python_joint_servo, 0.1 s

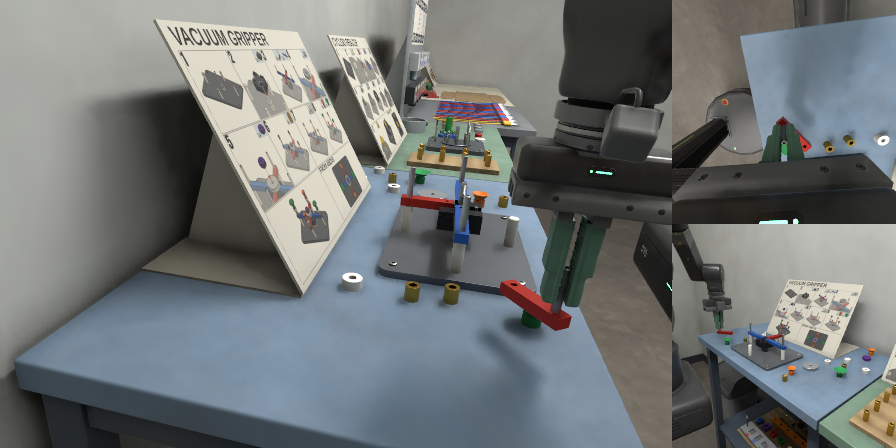R joints -56 34 103 0 43 -37, 346 304 72, 0 0 -100, 100 5 0, 7. Torso joints 469. Camera 426 703 257, 27 -89 -36, -95 -31 5
arm.servo_j([-0.972, 0.598, 1.793, -0.001, 0.746, -0.650])
arm.gripper.move(0.007)
torso.move(0.469)

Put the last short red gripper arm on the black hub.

arm.servo_j([-0.916, 0.501, 1.834, -0.001, 0.804, -0.843])
arm.gripper.move(0.000)
